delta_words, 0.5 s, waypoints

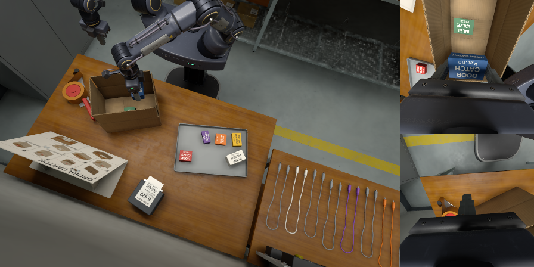R -407 915 765, 0 100 -1, 95 0 -30, 0. L -218 895 506, 1 100 0, -17 0 99, 79. Base. Camera 1937, 6 94 33, 100 -6 0

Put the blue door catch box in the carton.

R right 1 L down 115 tipaway 0 close 2
